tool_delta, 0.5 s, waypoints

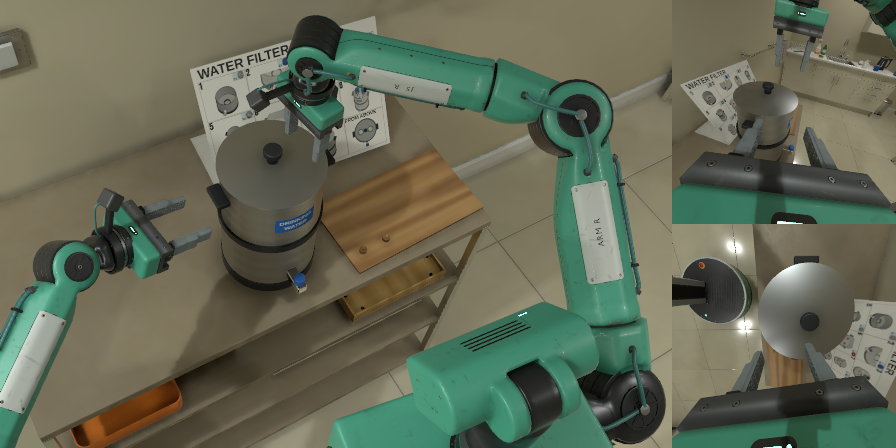R 45 973 791, -1 100 1, -65 -1 76, 60. L -128 1001 644, 73 31 62, 65 0 -76, 60. Base. Camera 1374, 8 84 54, 100 -10 0

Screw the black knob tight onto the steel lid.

R461407509500500499500 L500500501500499500500 B500500500
